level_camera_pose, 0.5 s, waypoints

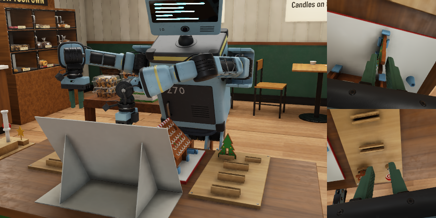R -371 325 1385, 0 100 0, -96 0 29, 28. L -148 444 1277, 0 100 -1, 33 0 94, 17. Base. Camera 515, 0 24 97, 100 1 0
R407581596500600500404500529028 L463611569500600499533500594017 B500500500

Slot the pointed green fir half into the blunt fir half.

R415584600500600500400500494031 L464603569501600500533500594024
